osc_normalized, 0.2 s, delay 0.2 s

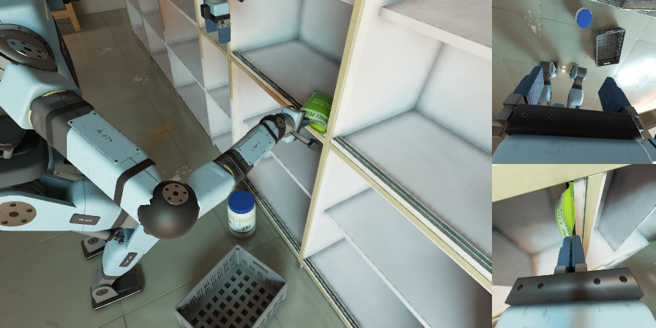R 709 -392 876, 88 32 -36, -34 -12 -93, 1. L 597 -34 1049, 0 0 -100, 0 -100 0, 94. Camera 188 -997 1453, 33 63 -70, 88 -48 -1

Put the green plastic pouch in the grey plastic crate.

[-0.231, -0.082, 0.059, -0.065, 0.145, -0.003, 1.00, 0.000, 0.000, 0.000, 0.000, 0.000, 0.000, -1.00]
